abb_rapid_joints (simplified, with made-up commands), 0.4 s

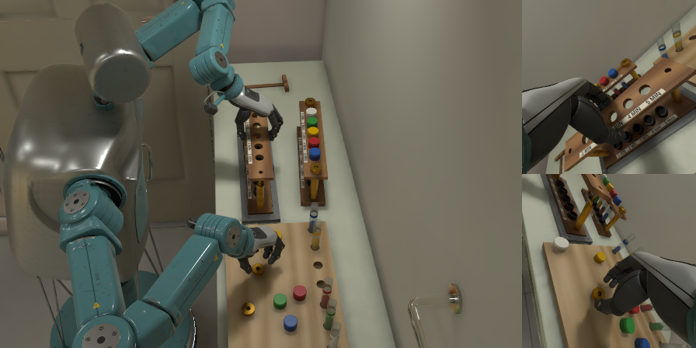R joints 125 82 -106 140 78 -57 28, 425 -247 55, 0 0 -100, 83 56 0, 37, tips 15 21 124, 21 73 126, 4 73 126. L joints 129 29 -91 128 78 -91 99, 448 66 140, 1 0 -100, -100 1 -1, 51, tips 15 -14 124, 21 -80 125, 4 -80 125. Torso joints 190. Base. Camera 367 -965 1066, 6 70 -72, 100 -8 0
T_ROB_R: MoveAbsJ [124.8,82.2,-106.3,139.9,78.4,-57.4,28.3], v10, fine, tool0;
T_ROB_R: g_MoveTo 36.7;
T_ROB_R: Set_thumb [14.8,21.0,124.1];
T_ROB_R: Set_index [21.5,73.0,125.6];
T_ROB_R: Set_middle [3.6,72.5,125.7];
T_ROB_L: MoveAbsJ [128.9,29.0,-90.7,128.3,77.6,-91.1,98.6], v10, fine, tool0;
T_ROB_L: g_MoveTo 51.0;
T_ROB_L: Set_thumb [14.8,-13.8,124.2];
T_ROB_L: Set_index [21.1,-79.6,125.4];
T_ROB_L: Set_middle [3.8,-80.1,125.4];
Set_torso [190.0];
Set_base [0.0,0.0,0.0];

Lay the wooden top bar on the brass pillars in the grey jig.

T_ROB_R: MoveAbsJ [124.8,82.3,-106.3,139.9,78.4,-57.3,28.3], v10, fine, tool0;
T_ROB_R: g_MoveTo 36.6;
T_ROB_R: Set_thumb [14.4,21.3,124.5];
T_ROB_R: Set_index [21.4,73.0,125.6];
T_ROB_R: Set_middle [3.7,72.8,125.8];
T_ROB_L: MoveAbsJ [128.7,29.0,-90.8,128.6,77.2,-91.0,98.9], v10, fine, tool0;
T_ROB_L: g_MoveTo 36.0;
T_ROB_L: Set_thumb [15.3,-29.7,122.2];
T_ROB_L: Set_index [21.0,-69.7,124.4];
T_ROB_L: Set_middle [3.8,-74.2,124.4];
Set_base [0.0,0.1,0.0];
